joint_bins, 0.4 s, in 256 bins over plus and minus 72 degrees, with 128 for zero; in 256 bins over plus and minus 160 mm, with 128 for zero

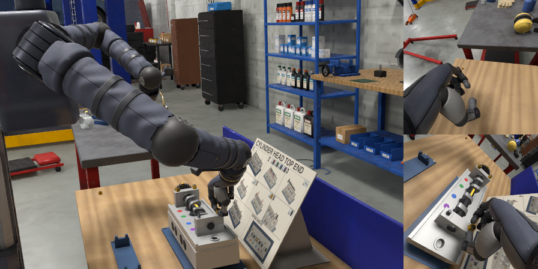R joints 49 39 -79 84 93 -49 -61, 470 -113 925, 0 -1 -100, -2 100 -1, 8, tips 18 31 106, 18 63 108, 6 43 74, -10 41 65, -21 39 59. L joints 97 57 -124 123 66 -101 -159, 412 364 1094, 36 14 -92, 54 -84 8, 12, tips 17 -28 106, 17 -66 108, 6 -44 74, -10 -40 66, -21 -39 59. Torso joints 900. Base. Camera 54 -1274 1452, 30 92 -23, 95 -32 -5

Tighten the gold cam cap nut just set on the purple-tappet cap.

138 106 124 97 139 80 57 18 128 129 128 128 128 128 128 128 128 128 128 128 128 128 128 128 128 128 128 128 128 128 31 128 128 128 128 128 128 128 128 128 128 128 128 128 128 128 129 128 128 128
